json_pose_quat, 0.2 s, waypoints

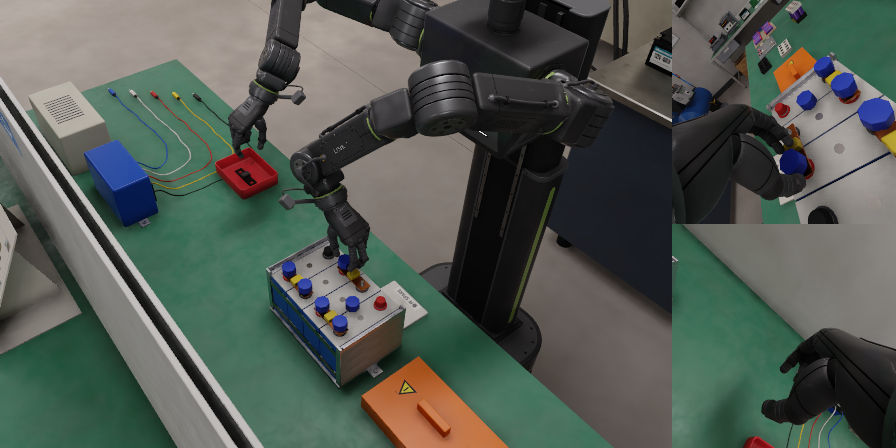R 467 -285 216, 0 0 -100, 100 1 0, 22, tips 12 15 105, 13 63 105, 5 36 62, -8 34 55, -18 33 50. L 462 48 157, 1 0 -100, 13 -99 0, 32, tips 13 -17 104, 20 -62 106, 5 -61 105, -8 -34 55, -18 -33 50. Base. Camera 959 684 1055, -42 -57 -71, -80 60 0
{"right": {"position": [0.467, -0.285, 0.216], "rotation": [0.000, 0.703, 0.712, 0.001], "gripper": 0.022, "thumb": [0.012, 0.015, 0.105], "index": [0.013, 0.063, 0.105], "middle": [0.005, 0.036, 0.062], "ring": [-0.008, 0.034, 0.055], "little": [-0.018, 0.033, 0.050]}, "left": {"position": [0.462, 0.048, 0.157], "rotation": [0.000, 0.998, 0.064, 0.003], "gripper": 0.032, "thumb": [0.013, -0.017, 0.104], "index": [0.020, -0.062, 0.106], "middle": [0.005, -0.061, 0.105], "ring": [-0.008, -0.034, 0.055], "little": [-0.018, -0.033, 0.050]}, "base": [0.000, 0.000, 0.000]}

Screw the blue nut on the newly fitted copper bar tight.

{"right": {"position": [0.467, -0.286, 0.216], "rotation": [0.003, 0.700, 0.714, -0.002], "gripper": 0.023, "index": [0.013, 0.064, 0.106], "little": [-0.017, 0.033, 0.049]}, "left": {"position": [0.462, 0.048, 0.158], "rotation": [0.000, 0.998, 0.063, 0.003], "gripper": 0.022, "thumb": [0.013, -0.022, 0.104], "index": [0.020, -0.055, 0.106], "middle": [0.005, -0.056, 0.105], "ring": [-0.008, -0.034, 0.054]}}
